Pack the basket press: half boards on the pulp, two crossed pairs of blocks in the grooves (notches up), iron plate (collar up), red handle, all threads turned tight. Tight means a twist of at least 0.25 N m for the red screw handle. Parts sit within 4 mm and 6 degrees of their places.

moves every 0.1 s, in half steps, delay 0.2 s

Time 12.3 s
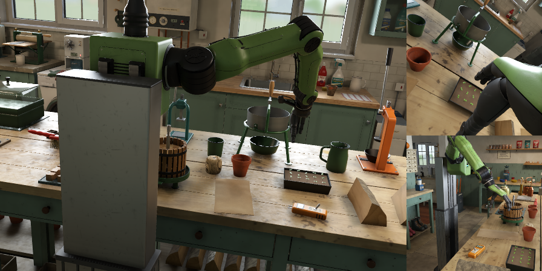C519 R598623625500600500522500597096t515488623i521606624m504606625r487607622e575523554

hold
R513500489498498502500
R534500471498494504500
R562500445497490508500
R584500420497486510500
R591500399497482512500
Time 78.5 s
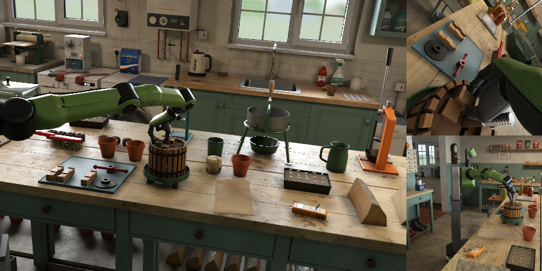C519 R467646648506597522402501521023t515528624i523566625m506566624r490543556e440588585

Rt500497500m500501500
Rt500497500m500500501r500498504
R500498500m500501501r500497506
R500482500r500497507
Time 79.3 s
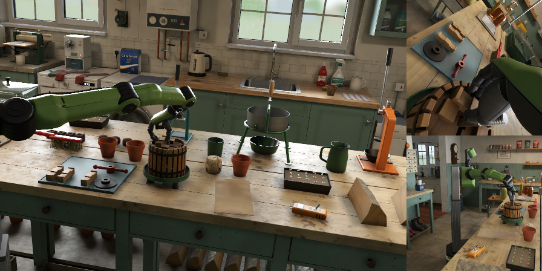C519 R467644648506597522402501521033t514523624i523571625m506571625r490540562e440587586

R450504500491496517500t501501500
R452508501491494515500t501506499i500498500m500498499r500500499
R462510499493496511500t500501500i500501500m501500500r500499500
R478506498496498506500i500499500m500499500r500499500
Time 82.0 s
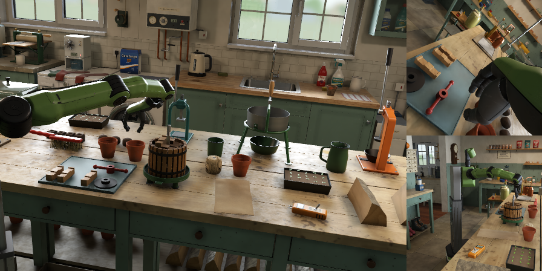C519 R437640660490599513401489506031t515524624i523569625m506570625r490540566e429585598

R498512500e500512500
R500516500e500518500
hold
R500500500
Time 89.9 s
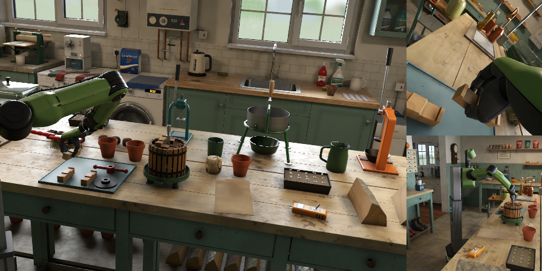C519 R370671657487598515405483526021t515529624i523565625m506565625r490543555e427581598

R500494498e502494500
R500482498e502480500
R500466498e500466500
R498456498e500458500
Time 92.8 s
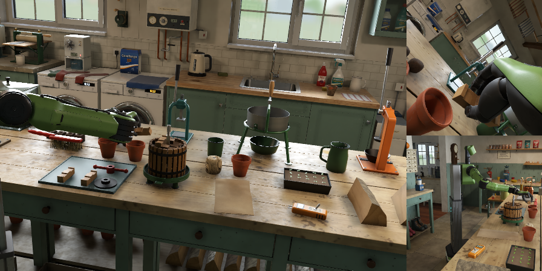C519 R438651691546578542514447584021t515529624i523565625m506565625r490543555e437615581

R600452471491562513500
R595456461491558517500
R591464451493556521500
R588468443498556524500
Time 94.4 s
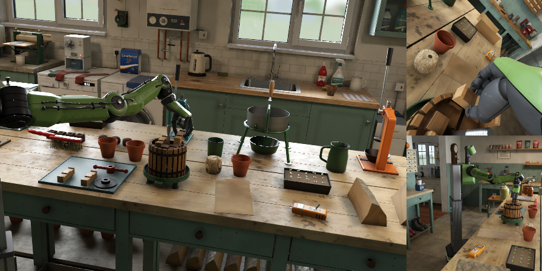C519 R487640653497599487598500481021t514530624i523565625m506565625r490543555e426601601

hold
R492502501500502500500
R488508503500504500500
R490512503
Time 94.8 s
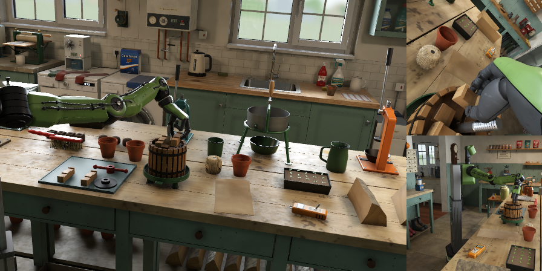C519 R485642654497599485598500480021t514530624i523565625m506565625r490543555e425603601

R496510500
R500508498498500500500
R500506498
R496506500
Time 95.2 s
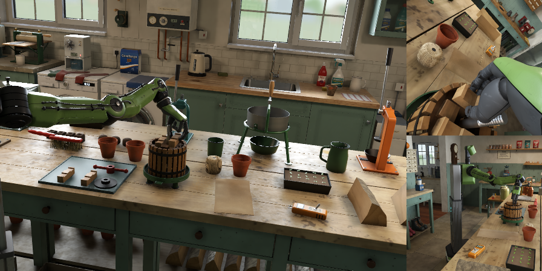C519 R483644654496599485598500479021t514530624i523565625m506565625r490543555e424604602

R494506502
R496508500
R498512500
R500512500
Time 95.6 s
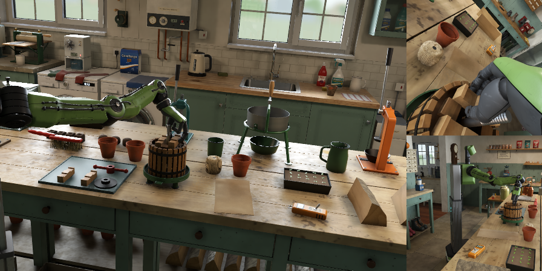C519 R482645654496599484598500479021t514530624i523565625m506565625r490543555e424604602

R500508500
hold
hold
R500500498t501516495i500492497m500493497
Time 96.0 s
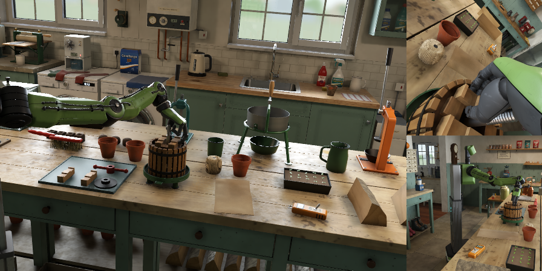C519 R483648654496599484598500479021t514530624i523565625m506565625r490543555e423605602

Rt500505498i500497499m500498499
Rt500499500i500501500m500501500
Rt500498500i499502500m500502500
Rt500497500i499504500m500503500
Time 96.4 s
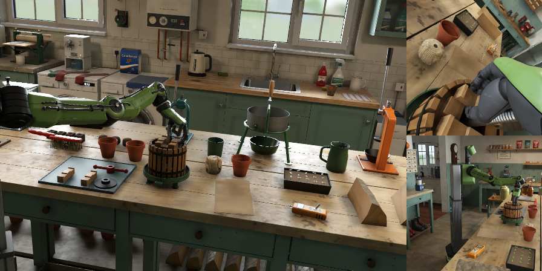C519 R483648654496599484598500479022t514528624i523565625m506566625r490543555e423605602

Rt500497500i500505500m500504500
Rm500502500
Rt501497500i501501500m500502500r500498504
R498496500i501500500r500499505
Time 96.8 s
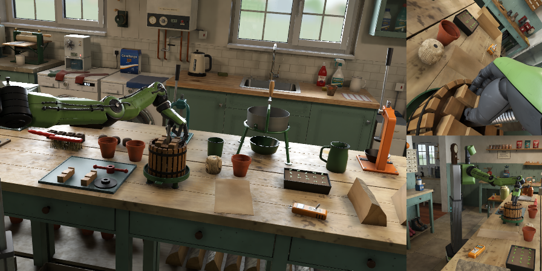C519 R483648654496599484598500478030t514525624i523570625m506570625r490543555e423605602

R498476500r500500507
R500456500502498500500i500501501r500499506
R503452510504492494500r500499505
R505462520503484488500
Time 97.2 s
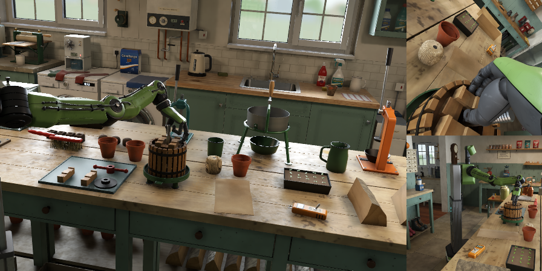C519 R482645654497599484598500479033t515523624i524571625m506571625r490542562e423605602

R502478534503476482500m500501501r500499502
R499490544502472478500t500497501i500503500m500504501
R494500553504466474500
R490504559504462472500m500502500
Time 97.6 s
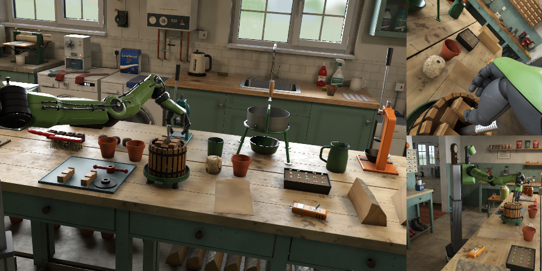C519 R484638659508599487599491491034t515523624i523572626m506571625r490540566e425605600

R484508561504458470500t500499500
R482512561506456470500
R478516560506454471500
R474518558504450474500
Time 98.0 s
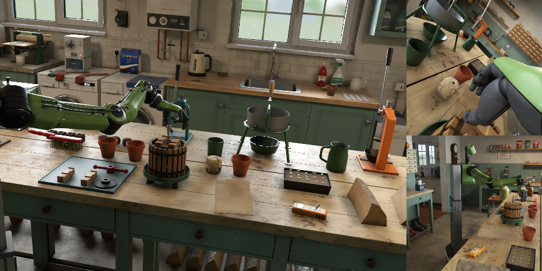C519 R482639672531595495594470518040t515520625i524574626m506574626r490540566e426611598

R468522556502446472500
R464524555502442472500
R459526549502440474500
R457526543502438478500
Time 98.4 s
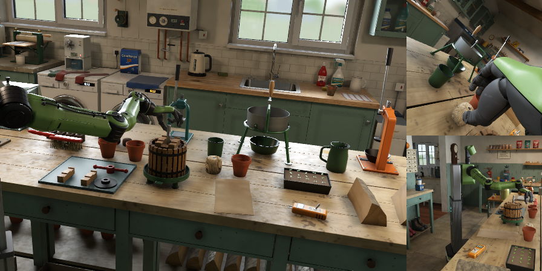C519 R477643684548587512573452549040t515519625i524575626m506574626r490540566e429616592

R453528538499436480500
R450526530497434482500
R445524520495434484500
R441522512491434489500
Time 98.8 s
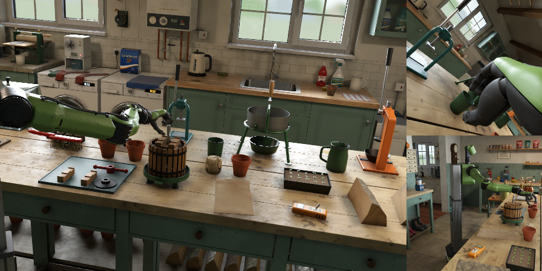C519 R468648693551578535536443574040t515519625i524575626m506574626r490540566e434615585

R436522505487434491500
R434522497485434493500
R433520489482436495500
R434518481480440497500
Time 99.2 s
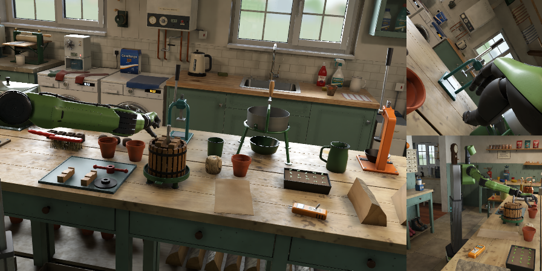C519 R455653696537577551492448585040t515519625i524575626m506574626r490540566e440607581

R436518473478442500500
R435520465476444500500
R433522455474446502500
R430526445470446504500
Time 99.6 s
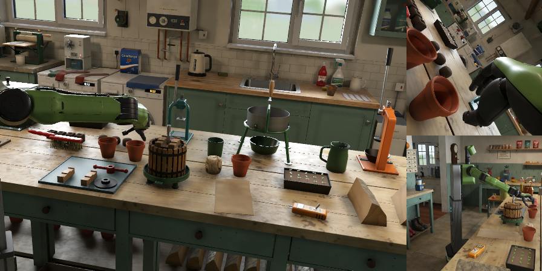C519 R442657693519583552459459581040t515519625i524575626m506574626r490540566e441597582

R427528433466446504500
R424530423464446505500
R421532411460448507500
R421532401456448507500
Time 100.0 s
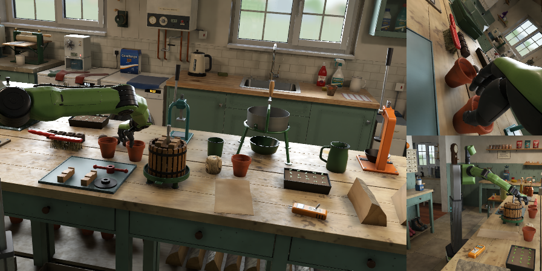C519 R425664679498594534427475564040t515519625i524575626m506574626r490540566e439589586

R422530395456448505500
R424528391456448505500
R432522397458454505500
R443516408462462505500
